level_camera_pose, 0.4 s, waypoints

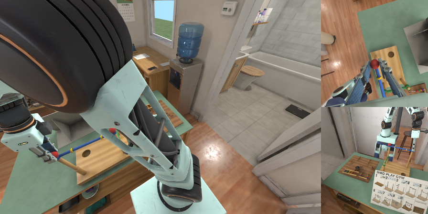R -442 440 172, -15 98 -9, -51 0 86, 30. Base. Camera 751, 0 70 71, 100 0 0
R389610293485598491449500586030 B500500500

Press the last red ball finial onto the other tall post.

R389610293485599492449499586052 B500499500
